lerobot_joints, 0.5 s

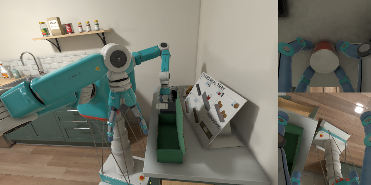R joints 72 99 -42 118 115 -105 -122, 337 -403 310, 0 0 -100, -97 25 0, 126, tips 0 -73 123, 72 0 123, 0 72 123, -72 0 123. L joints 90 64 -108 130 -101 59 52, 334 240 35, 0 0 -100, 85 -53 0, 50, tips 0 31 123, 32 0 123, 0 -32 123, -32 0 123. Torso joints 418. Base. Camera 529 -718 584, -36 83 -42, 93 35 -11
{"right_j1.pos": 72.1, "right_j2.pos": 98.8, "right_j3.pos": -42.3, "right_j4.pos": 117.6, "right_j5.pos": 115.2, "right_j6.pos": -105.3, "right_j7.pos": -122.5, "right_grip.pos": 100, "right_thumb_x.pos": 0.0, "right_thumb_y.pos": -72.6, "right_thumb_z.pos": 123.2, "right_index_x.pos": 72.4, "right_index_y.pos": 0.0, "right_index_z.pos": 123.3, "right_middle_x.pos": 0.0, "right_middle_y.pos": 72.4, "right_middle_z.pos": 123.3, "right_ring_x.pos": -72.4, "right_ring_y.pos": 0.0, "right_ring_z.pos": 123.3, "left_j1.pos": 90.5, "left_j2.pos": 64.5, "left_j3.pos": -108.2, "left_j4.pos": 129.9, "left_j5.pos": -101.4, "left_j6.pos": 58.9, "left_j7.pos": 52.2, "left_grip.pos": 40, "left_thumb_x.pos": 0.0, "left_thumb_y.pos": 31.5, "left_thumb_z.pos": 123.0, "left_index_x.pos": 32.3, "left_index_y.pos": 0.0, "left_index_z.pos": 123.3, "left_middle_x.pos": 0.0, "left_middle_y.pos": -32.3, "left_middle_z.pos": 123.3, "left_ring_x.pos": -32.0, "left_ring_y.pos": 0.0, "left_ring_z.pos": 123.1, "t1.pos": 418.4, "forward.pos": 0.0, "left.pos": 0.0, "turn_left.pos": 0.0}

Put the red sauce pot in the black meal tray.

{"right_j1.pos": 72.1, "right_j2.pos": 98.8, "right_j3.pos": -42.3, "right_j4.pos": 117.6, "right_j5.pos": 115.2, "right_j6.pos": -105.3, "right_j7.pos": -122.5, "right_grip.pos": 100, "right_thumb_x.pos": 0.0, "right_thumb_y.pos": -72.5, "right_thumb_z.pos": 123.2, "right_index_x.pos": 72.3, "right_index_y.pos": 0.0, "right_index_z.pos": 123.3, "right_middle_x.pos": 0.0, "right_middle_y.pos": 72.3, "right_middle_z.pos": 123.3, "right_ring_x.pos": -72.3, "right_ring_y.pos": 0.0, "right_ring_z.pos": 123.3, "left_j1.pos": 90.2, "left_j2.pos": 64.3, "left_j3.pos": -108.3, "left_j4.pos": 129.8, "left_j5.pos": -101.8, "left_j6.pos": 58.8, "left_j7.pos": 52.4, "left_grip.pos": 26, "left_thumb_x.pos": 0.0, "left_thumb_y.pos": 21.9, "left_thumb_z.pos": 123.0, "left_index_x.pos": 23.1, "left_index_y.pos": 0.0, "left_index_z.pos": 123.3, "left_middle_x.pos": 0.0, "left_middle_y.pos": -23.1, "left_middle_z.pos": 123.3, "left_ring_x.pos": -22.8, "left_ring_y.pos": 0.0, "left_ring_z.pos": 123.1, "t1.pos": 418.4, "forward.pos": 0.0, "left.pos": 0.0, "turn_left.pos": 0.0}
